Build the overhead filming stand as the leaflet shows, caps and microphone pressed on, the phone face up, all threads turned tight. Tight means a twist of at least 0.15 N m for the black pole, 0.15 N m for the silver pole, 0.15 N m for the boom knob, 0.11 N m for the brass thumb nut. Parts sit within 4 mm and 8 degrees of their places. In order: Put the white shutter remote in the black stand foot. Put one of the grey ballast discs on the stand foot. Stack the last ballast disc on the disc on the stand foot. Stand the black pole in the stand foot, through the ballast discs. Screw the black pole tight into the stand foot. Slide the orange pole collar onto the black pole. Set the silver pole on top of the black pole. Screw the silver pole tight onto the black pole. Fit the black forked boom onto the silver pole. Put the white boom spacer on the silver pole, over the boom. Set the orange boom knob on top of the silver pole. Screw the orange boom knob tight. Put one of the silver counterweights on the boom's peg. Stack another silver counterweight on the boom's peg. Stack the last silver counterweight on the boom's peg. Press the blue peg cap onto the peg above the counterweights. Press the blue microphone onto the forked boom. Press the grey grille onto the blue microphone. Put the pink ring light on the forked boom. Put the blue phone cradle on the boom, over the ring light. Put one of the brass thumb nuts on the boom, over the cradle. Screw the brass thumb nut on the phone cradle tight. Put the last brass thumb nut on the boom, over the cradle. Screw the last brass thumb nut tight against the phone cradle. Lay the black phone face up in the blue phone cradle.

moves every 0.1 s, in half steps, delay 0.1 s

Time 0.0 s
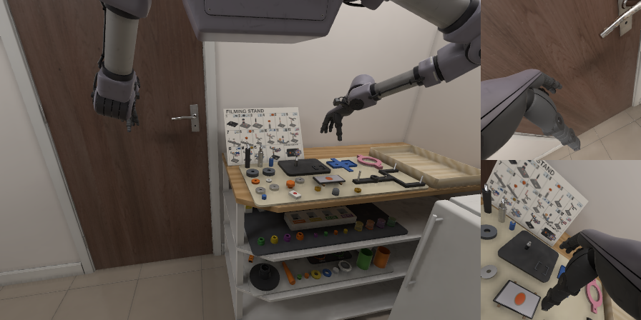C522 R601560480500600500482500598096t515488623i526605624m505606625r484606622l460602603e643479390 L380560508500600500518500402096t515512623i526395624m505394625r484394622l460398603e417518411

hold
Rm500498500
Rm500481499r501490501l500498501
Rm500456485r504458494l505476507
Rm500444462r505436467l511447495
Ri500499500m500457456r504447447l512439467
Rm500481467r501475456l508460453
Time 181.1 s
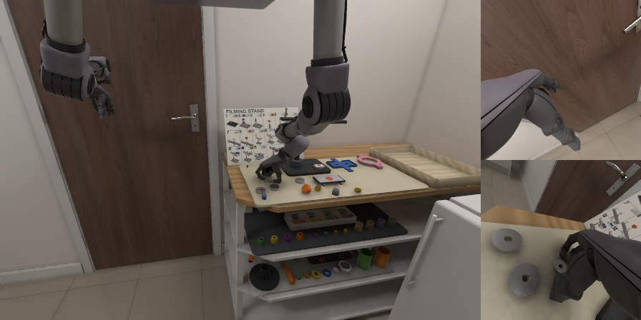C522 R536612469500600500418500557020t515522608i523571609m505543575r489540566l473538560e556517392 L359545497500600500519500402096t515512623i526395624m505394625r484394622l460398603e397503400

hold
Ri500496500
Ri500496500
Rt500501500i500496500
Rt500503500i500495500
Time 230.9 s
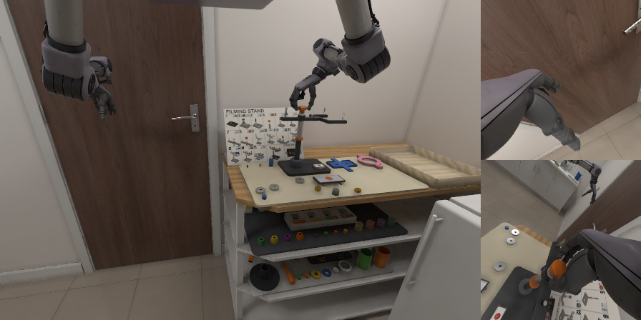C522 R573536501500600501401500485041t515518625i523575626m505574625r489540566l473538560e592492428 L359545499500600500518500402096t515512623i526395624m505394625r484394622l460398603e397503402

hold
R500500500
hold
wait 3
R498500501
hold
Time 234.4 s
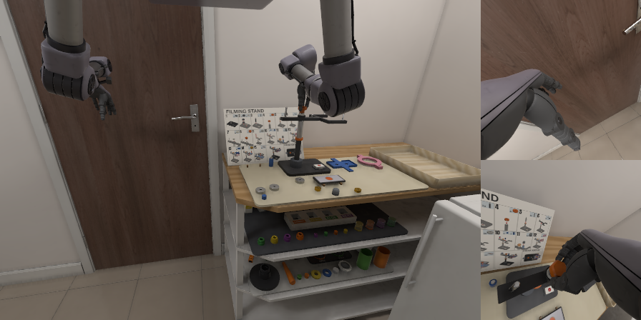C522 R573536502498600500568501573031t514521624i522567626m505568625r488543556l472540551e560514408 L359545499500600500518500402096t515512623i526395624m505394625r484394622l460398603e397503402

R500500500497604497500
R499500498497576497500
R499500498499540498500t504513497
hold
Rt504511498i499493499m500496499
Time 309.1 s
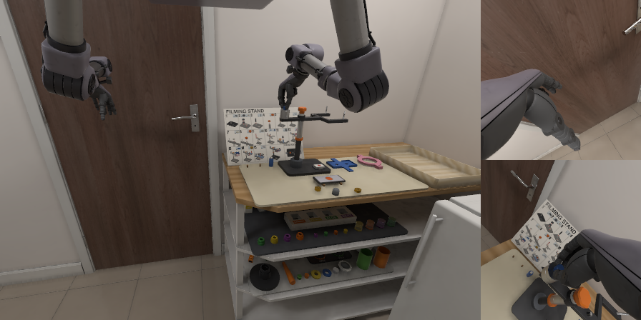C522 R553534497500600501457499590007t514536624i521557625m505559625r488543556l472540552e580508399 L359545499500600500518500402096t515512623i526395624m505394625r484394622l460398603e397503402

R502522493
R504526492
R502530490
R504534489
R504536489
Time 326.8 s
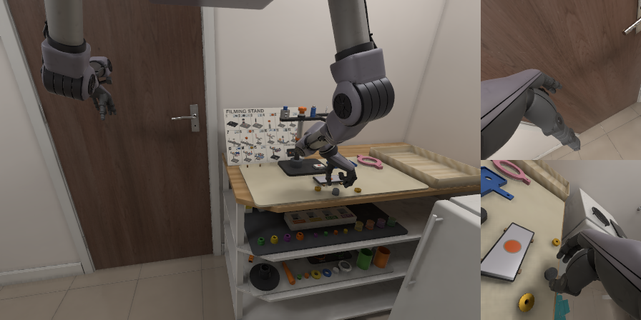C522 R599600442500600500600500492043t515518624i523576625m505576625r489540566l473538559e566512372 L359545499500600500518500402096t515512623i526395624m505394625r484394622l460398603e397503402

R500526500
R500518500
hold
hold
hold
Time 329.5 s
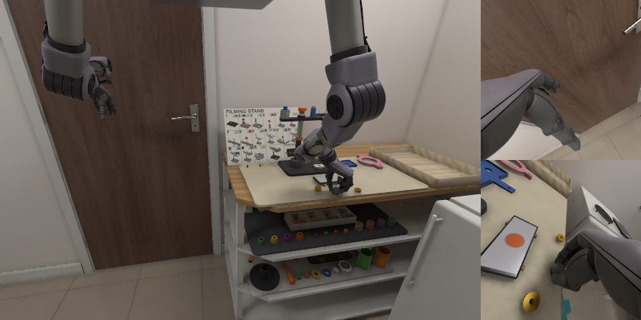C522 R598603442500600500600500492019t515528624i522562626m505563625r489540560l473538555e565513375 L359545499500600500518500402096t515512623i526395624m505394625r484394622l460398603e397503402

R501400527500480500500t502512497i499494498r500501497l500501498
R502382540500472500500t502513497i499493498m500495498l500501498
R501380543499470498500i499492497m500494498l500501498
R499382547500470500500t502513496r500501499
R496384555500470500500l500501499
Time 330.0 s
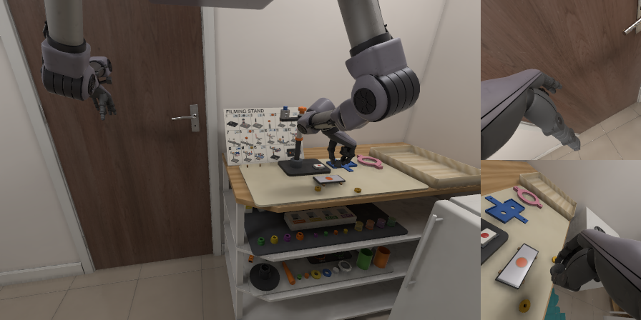C522 R598573452500600500599500514018t515529624i522561625m505563625r488541557l472539552e578506368 L359545499500600500518500402096t515512623i526395624m505394625r484394622l460398603e397503402

R493386568500468500500m500495498r500501499
R488394577500470500500
R483402586500470500500
R479412594500472500500
R475420600500472500500
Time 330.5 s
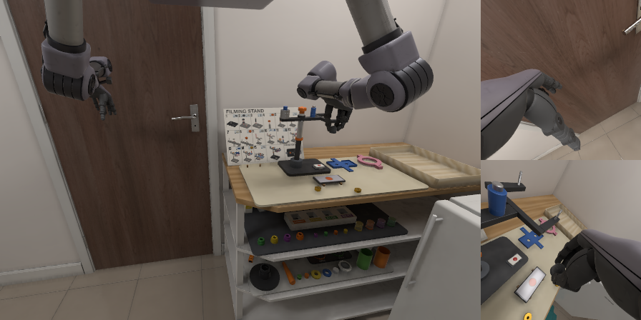C522 R595546472500600500591500541018t515529624i522561625m505563625r488542556l472540551e587504381 L359545499500600500518500402096t515512623i526395624m505394625r484394622l460398603e397503402

R472426605500472500500
R472430605500474500500
R472430605500474500500
R476440591500478500500
R480454570500484500500
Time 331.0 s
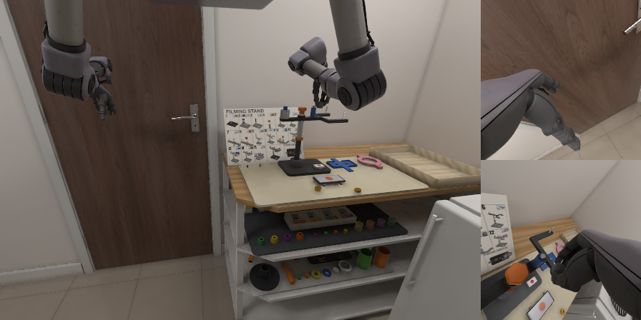C522 R589528497500600500580500560018t515529624i522561625m505563625r488542556l472540551e581508403 L359545499500600500518500402096t515512623i526395624m505394625r484394622l460398603e397503402

R487472541500490500500
R495488519
hold
hold
hold
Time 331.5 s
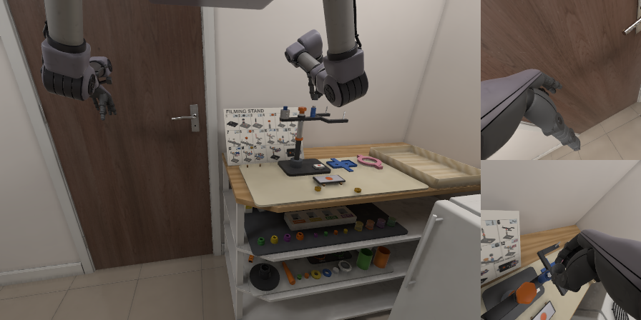C522 R587524505500600499576500565018t515529624i522561625m505563625r488542556l472540551e576508414 L359545499500600500518500402096t515512623i526395624m505394625r484394622l460398603e397503402

hold
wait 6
R499514498
R499530498
R497532497
R499524498
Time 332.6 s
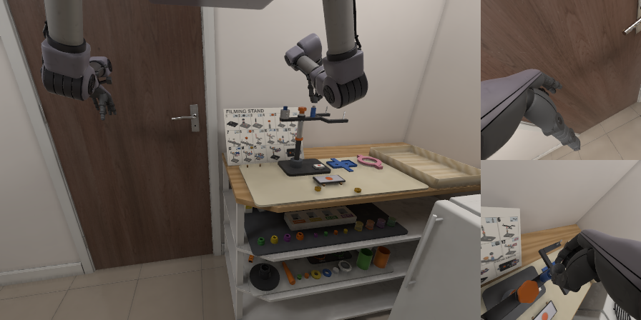C522 R586528505500600500576500565018t515529624i522561625m505563625r488542556l472540551e575509412 L359545499500600500518500402096t515512623i526395624m505394625r484394622l460398603e397503402

R500520500
R500516500
R500510500
hold
hold
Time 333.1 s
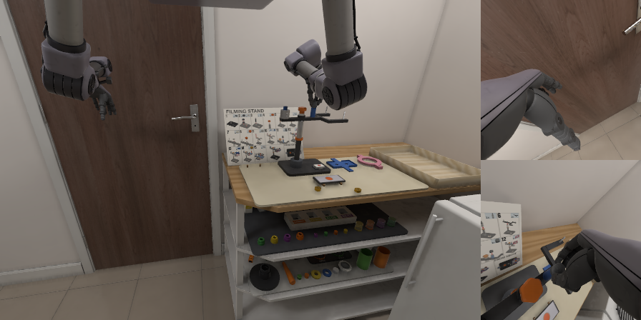C522 R586531505500600500576500565018t515529624i522562625m505563625r488542556l472540551e574509411 L359545499500600500518500402096t515512623i526395624m505394625r484394622l460398603e397503402

Rt501517495i499490497m500493497
Rt503530488i499483494m500487494r500500501l500500501
R500506497t505540481i498478491m500481491
R500510497t506541480m500481490r500501500l500500499
R501514494i498477490m500481490l500500499
R501520492
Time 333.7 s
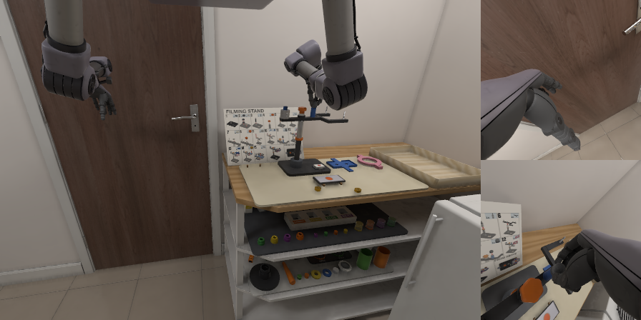C522 R586532505500600500576500565016t514530624i522561625m505562624r488542557l472540552e574509410 L359545499500600500518500402096t515512623i526395624m505394625r484394622l460398603e397503402

R500524490
R500528490
R500532487
R500536484
hold
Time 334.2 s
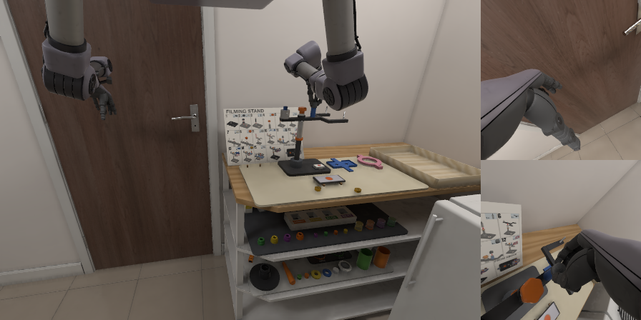C522 R586532505500600501576499565016t514530624i522561625m505562624r488543556l472540551e574510409 L360545499500600500518500402096t515512623i526395624m505394625r484394622l460398603e397503402

R501536486496500501500
hold
hold
R500524490
R499514493
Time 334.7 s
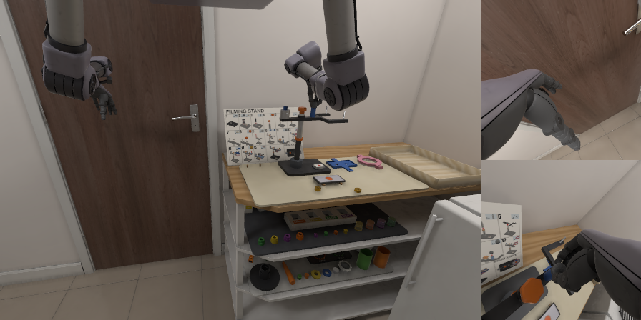C522 R586532505500600502576498565016t514530624i522560625m505561623r488543556l472540551e574510409 L360545499500600500518500402096t515512623i526395624m505394625r484394622l460398603e397503402

R500502497
R500494500
R502494499t506541479i498478491m500481491
hold
hold
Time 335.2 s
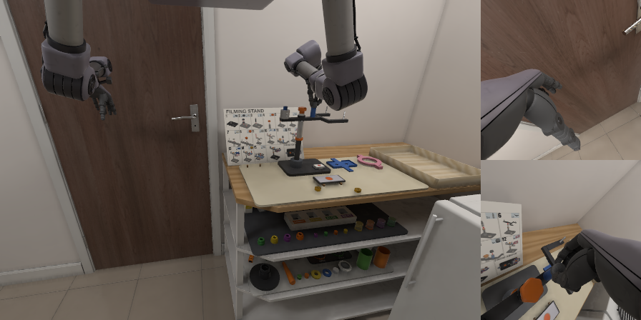C522 R586532505500600500576500565016t514530624i522561625m505562624r488543556l472540551e574509411 L359545499500600500518500402096t515512623i526395624m505394625r484394622l460398603e397503402

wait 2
Rt503522492i499488496m500490496
Rt500501500i500499500m500499500
R500494500t500499500i500501500m500501500
hold
Rt500500499i500501499m500500499
Rm500500499
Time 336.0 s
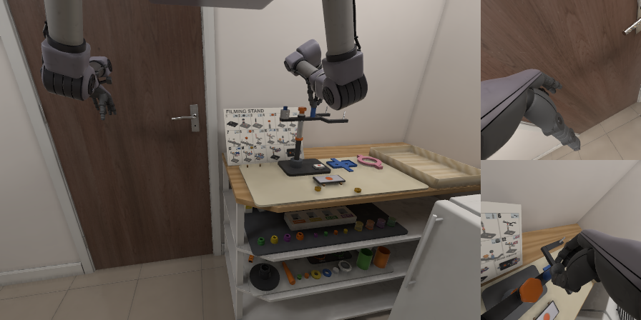C522 R586531505500600500576500565022t514527624i522564625m505564625r488543556l472540551e574509411 L359545499500600500518500402096t515512623i526395624m505394625r484394622l460398603e397503402

Rt500496500i500504500m500504500
R500496500t500493500i501509500m500510500r500498504l500499504
R500484500t501490500i501512500m500513500r500497507
R500470500t501493500i501509500m500509500l500499504
R501462502t501497500i500504500m500503500r500499505l500499504
R501464502m500499501r500500504l500499504
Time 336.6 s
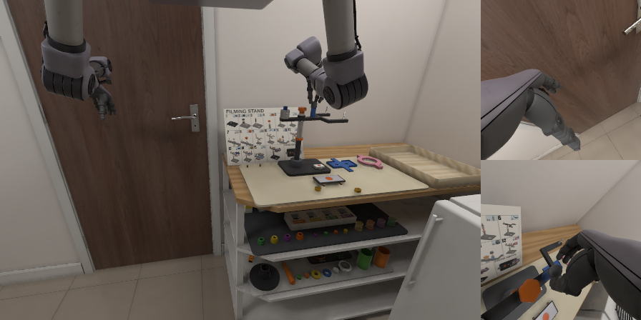C522 R586528505500600500576500565042t515518624i523575625m505576625r489540562l473539555e575509412 L359545499500600500518500402096t515512623i526395624m505394625r484394622l460398603e397503402

R500476500l500499504
hold
Rt500500501
hold
hold
B500495502
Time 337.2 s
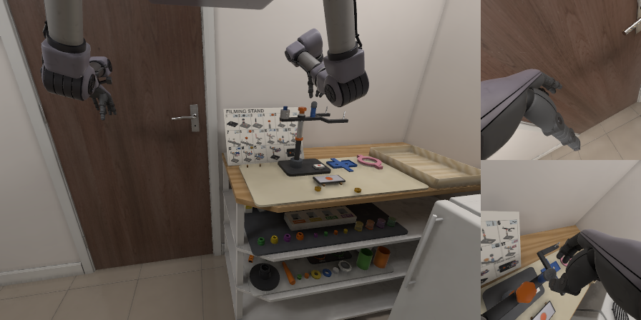C522 R586523505500600500576500565042t515518625i523575625m505575626r489540566l473538559e576507414 L359545499500600500518500402096t515512623i526395624m505394625r484394622l460398603e397503402

B499487504
B499477507
B498469509
B498460512
B498453515
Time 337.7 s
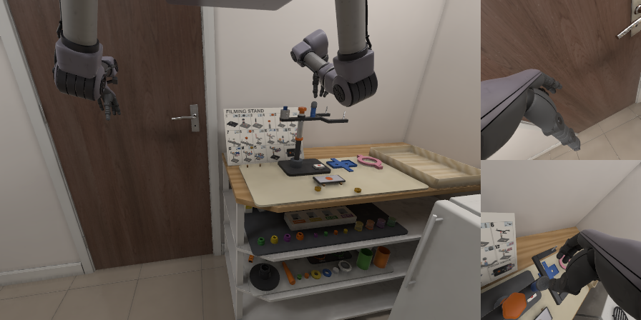C522 R595523509500600500574500567042t515518625i523575625m505575626r489540566l473538559e588508418 L368545497500600500520500402096t515512623i526395624m505394625r484394622l460398603e409503401

B497446517
B497440519
B497434521
B497431522
B497430522
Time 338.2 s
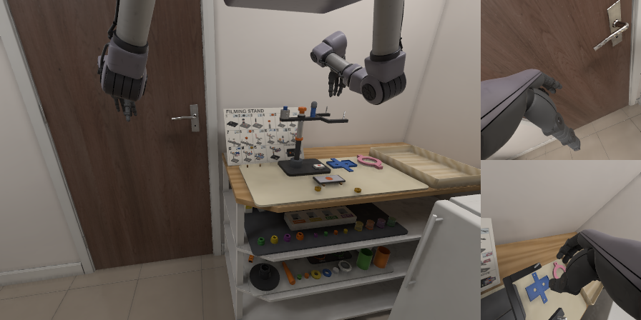C522 R615523519500600500570500571042t515518625i523575625m505575626r489540566l473538560e610508427 L389545493500600500526500404096t515512623i526395624m505394625r484394622l460398603e432503400

B497428522
B497429522
B497430522
B498433521
B498436520
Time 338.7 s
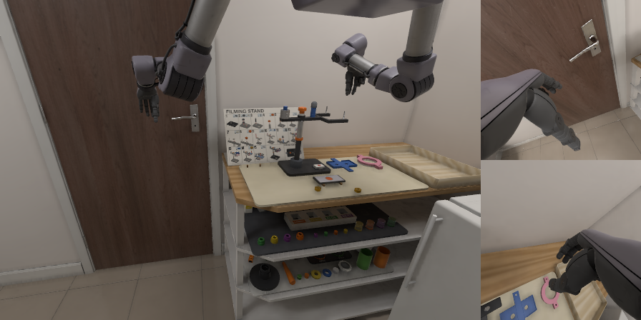C522 R641523536500600500563500577042t515518625i523575625m505575626r489540566l473538560e648508445 L419545490500600500535500406096t515512623i526395624m505394625r484394622l460398603e473503401

B497441519
B497449516
B498456514
B498464512
B499471510
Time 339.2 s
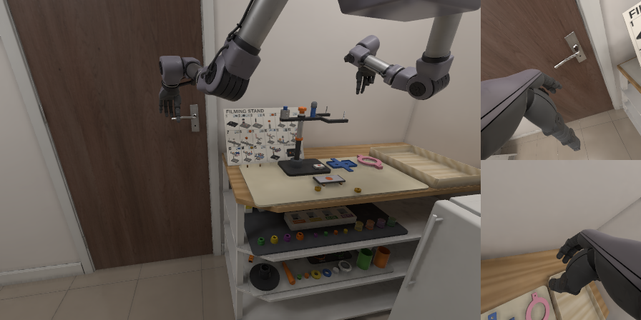C522 R658523549500600500559500581042t515518625i523575625m505575626r489540566l473538560e670507458 L439545490500600500540500409096t515512623i526395624m505394625r484394622l460398603e498503404

B499480506
B499489503
hold
hold
hold
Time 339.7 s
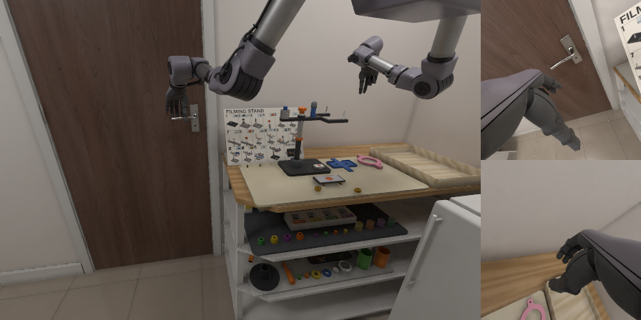C522 R661523551500600500558500582042t515518625i523575625m505575626r489540566l473538560e674507461 L443545489500600500541500409096t515512623i526395624m505394625r484394622l460398603e503503405

hold
hold
hold
R502522493500486500500
R502546483500470500500
R503572472500454500500
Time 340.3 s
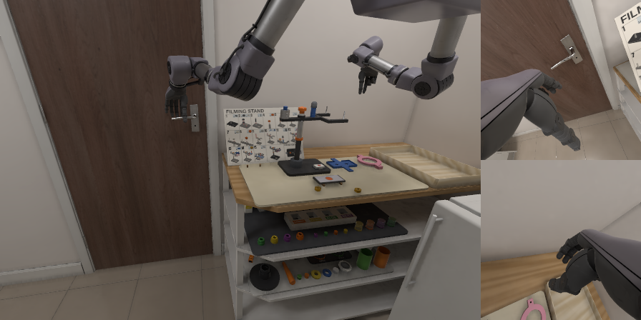C522 R661526551500600500552500585042t515518625i523575625m505575626r489540566l473538560e678507457 L443545490500600500541500409096t515512623i526395624m505394625r484394622l460398603e503503405

R503588469500444500500
R505600465500438500500
R504602463501434502500
R503604462500432503500
R504602463500434503500
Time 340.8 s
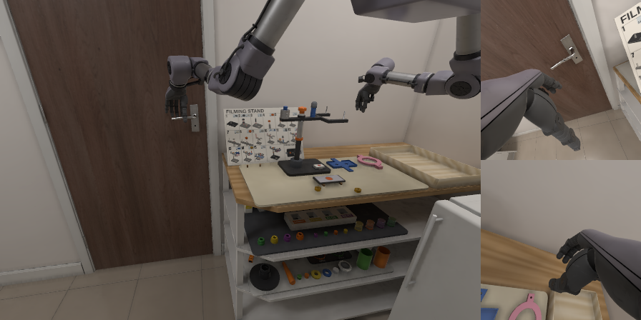C522 R662547543501600500507500600042t515518625i523575625m505575626r489540566l473538560e692504443 L443545490500600500541500409096t515512623i526395624m505394625r484394622l460398603e503503405

R505602465501434502500
R505606462501434502500
R507602464500434500500
R505604465500434500500
R503600466501436502500
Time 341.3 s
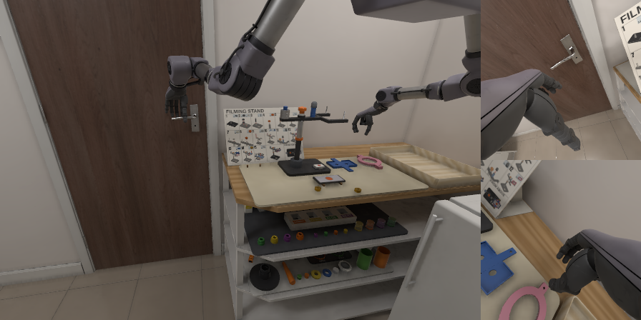C522 R663575533501600499449501586042t515518625i523575625m505575626r489540566l473538560e696502438 L443545489500600500541500409096t515512623i526395624m505394625r484394622l460398603e503503405

R503596466498438501500
R501576473500448500500
R499552483501464502500
R501528489500480500500
hold
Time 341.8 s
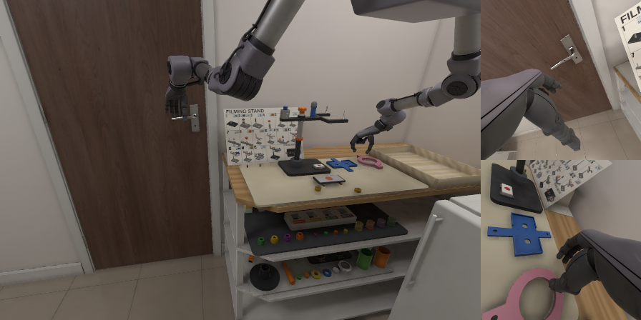C522 R663597526500600500415500552042t515518625i523575625m505575626r489540566l473538560e689505447 L443545490500600500541500409096t515512623i526395624m505394625r484394622l460398603e503503405

hold
hold
hold
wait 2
R500514500
R500528500
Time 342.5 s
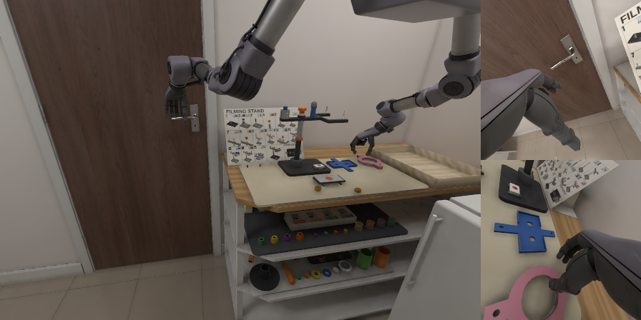C522 R664598525500600500413500549042t515518625i523575625m505575626r489540566l473538560e688505448 L443545490500600500541500409096t515512623i526395624m505394625r484394622l460398603e503503405

R497534500
R500534500
R500528500
R500518500
R500508500
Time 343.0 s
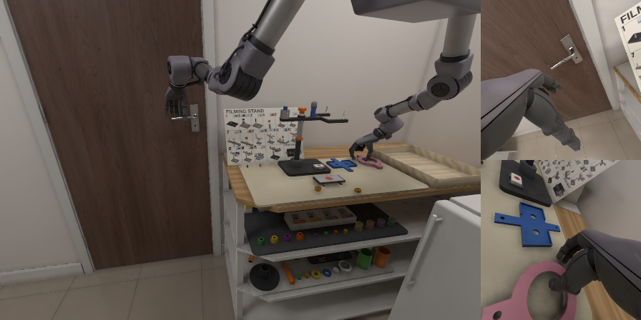C522 R664606525500600500413500549042t515518625i523575625m505575626r489540566l473538560e682507453 L443545490500600500541500409096t515512623i526395624m505394625r484394622l460398603e503503405

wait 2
Rt500503500i500499500m500498500
R500500500t500506500i500495500m500494500
hold
Rt500505500i500495500m500494500
Rt500505500i500495500m500494500
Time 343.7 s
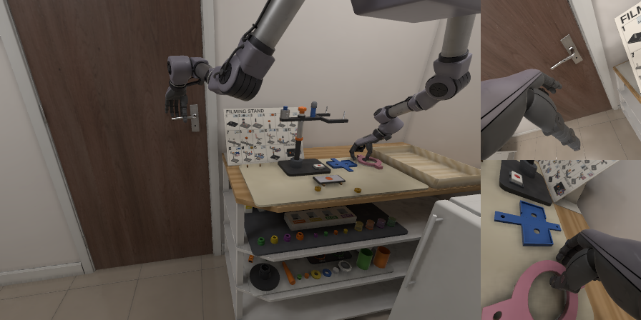C522 R664607525500600500413500549031t515524625i523571625m505569626r489540566l473538560e682507453 L443545490500600500541500409096t515512623i526395624m505394625r484394622l460398603e503503405

Rt500505500i500495500m500494500
Rt500505500i500495500m500494500
Rt500506500i500495500m500494500
Rt500505500i500495500m500494500
Rt500506499i500495500m500499499
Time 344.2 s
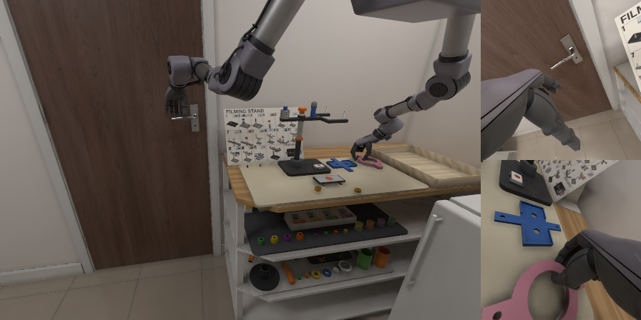C522 R664607525500600500413500549018t515530625i522564625m505562626r489540566l473538560e682507453 L443545490500600500541500409096t515512623i526395624m505394625r484394622l460398603e503503405

Rt500501499i500495500
Rt500503499i500499500m500497499
Rt501515496i500494498m500490497r500500499l500500499
Rt503528490i499488495m500485494r500500497l500500497
Rt504536484i499484493m500482491
Rr500500497
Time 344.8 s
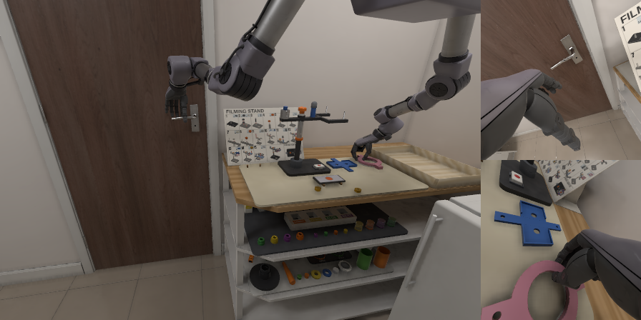C522 R664607525500600500413500549013t515532625i522560625m505560626r489540564l473538557e682507453 L443545490500600500541500409096t515512623i526395624m505394625r484394622l460398603e503503405

R500496500i499484494r500500497l500500498
R501474502l500500498
R501444502r500500497l500500498
R497410500m500482491r500501497l500500498
R488388494
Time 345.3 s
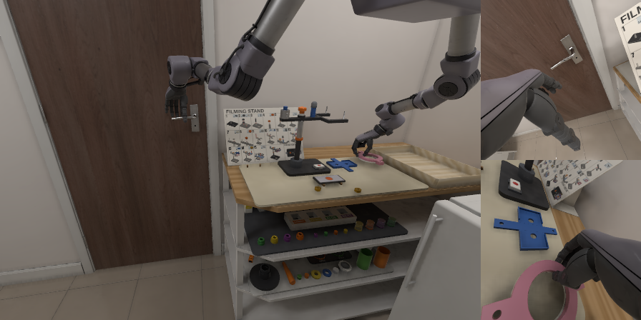C522 R664599525501600500413500549013t515532624i522561625m505560626r489540560l473538555e686506450 L443545490500600500541500409096t515512623i526395624m505394625r484394622l460398603e503503405

R477380490r500501497l500501498
R463378486
R449382482
R440388477r500501499l500501498
R429396473
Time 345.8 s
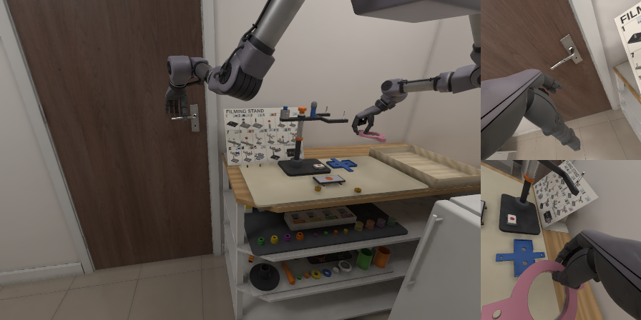C522 R655567522501600500413501549013t515532624i522561625m505560626r488542557l473539552e703496440 L443545490500600500541500409096t515512623i526395624m505394625r484394622l460398603e503503405

R420404472
R409412474
R403416479
R398424485
R392430490499498498500
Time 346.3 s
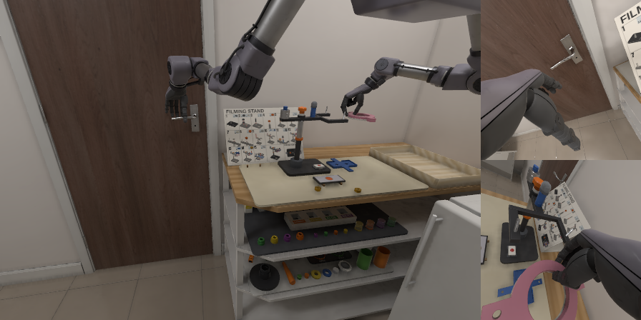C522 R632543515501600500413500550013t515532624i522561625m505560626r488543556l472539551e698501436 L443545490500600500541500409096t515512623i526395624m505394625r484394622l460398603e503503405

R389440497496496495500
R389446503496496495500
R409460505
R434476505497498497500
R464488503497498497500
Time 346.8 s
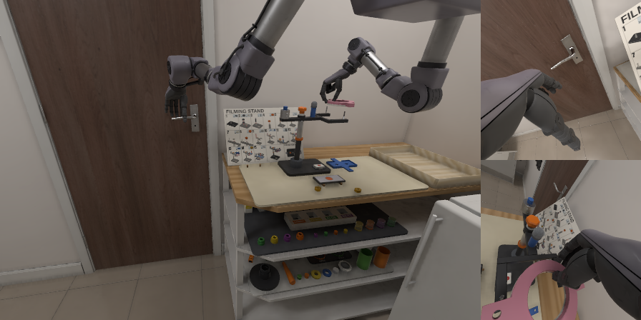C522 R605529515503600498412504548013t515532624i522561625m505560626r488543556l472539551e642517438 L443545490500600500541500409096t515512623i526395624m505394625r484394622l460398603e503503405

R487496503
hold
hold
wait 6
Rt505533485i499483493l500501500
hold
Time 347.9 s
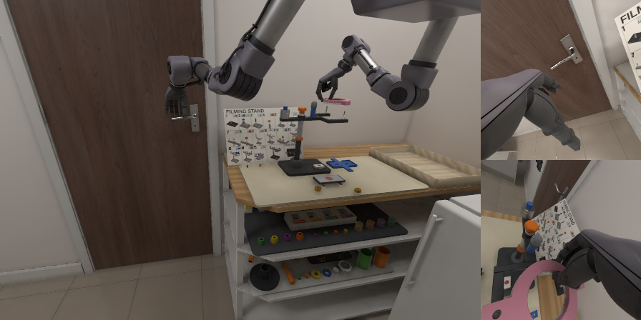C522 R603529515504600498412504547013t515532624i522561625m505560626r488543556l472539551e639517438 L443545490500600500541500409096t515512623i526395624m505394625r484394622l460398603e503503405

hold
R502514499503498503500
R500528497505496506500
R502530496
R499524498
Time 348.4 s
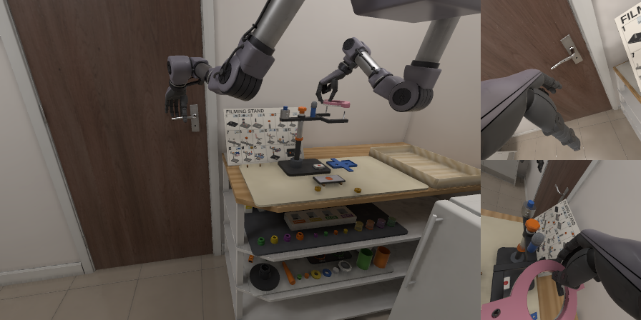C522 R603533515501600500411501546013t515532624i522561625m505560626r488543556l472540551e643517435 L443545489500600500541500409096t515512623i526395624m505394625r484394622l460398603e503503405

R498520501
R500520500
R502528499
R500534500
R500530500
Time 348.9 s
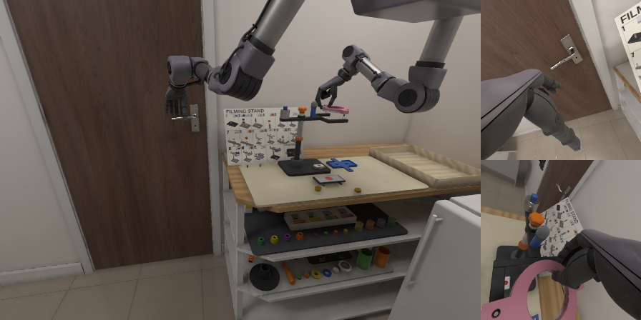C522 R603538515501600500411501546013t515532624i522561625m505560626r488543556l472540551e644517433 L443545490500600500541500409096t515512623i526395624m505394625r484394622l460398603e503503405

R500520500502500499500
hold
hold
R500500500
R500500500
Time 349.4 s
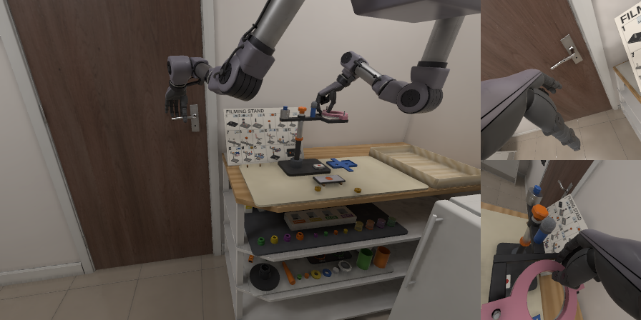C522 R603543515501600501411501546013t515532624i522561625m505560626r488543556l472540551e644517432 L443545490500600500541500409096t515512623i526395624m505394625r484394622l460398603e503503405

hold
hold
R498498501
hold
hold
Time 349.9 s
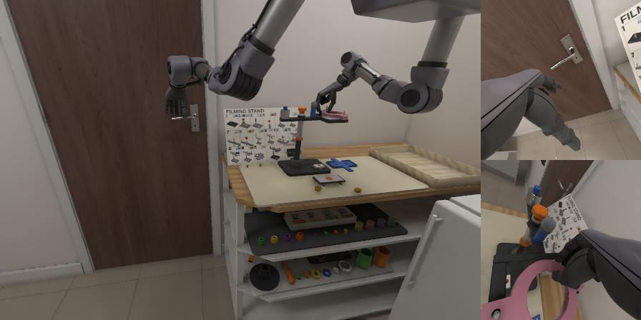C522 R603543515501600501411501546013t515532624i522560625m505560626r488543556l472540551e644517432 L443545490500600500541500409096t515512623i526395624m505394625r484394622l460398603e503503405

hold
hold
hold
R500500497500502500500
R502500496
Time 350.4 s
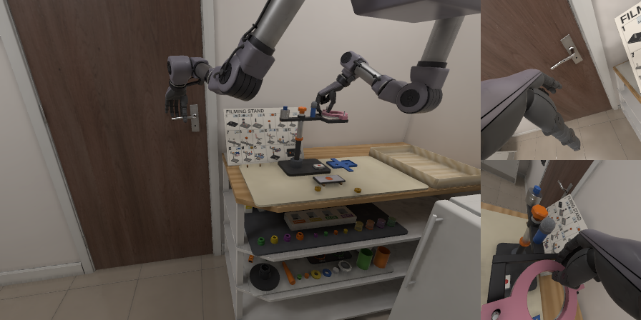C522 R603543515501600501411501546013t515532624i522560625m505560626r488543556l472540551e644517431 L443545490500600500541500409096t515512623i526395624m505394625r484394622l460398603e503503405

R502498496500504500500
R502498496500506500500
R502500496
R502500496500504500500
R502500496
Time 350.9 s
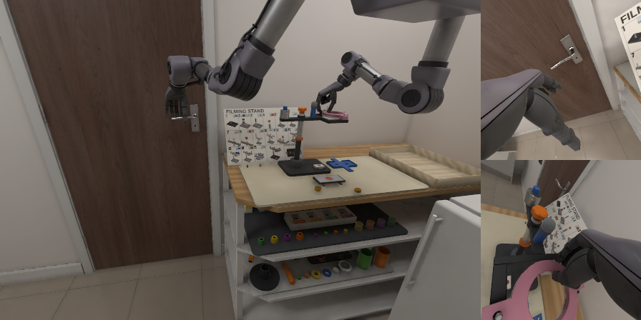C522 R603543514501600501413501549013t515532624i522560625m505560626r488543556l472540551e643517429 L443545490500600500541500409096t515512623i526395624m505394625r484394622l460398603e503503405

hold
hold
hold
R500500500499498498500
R500500503499496498500
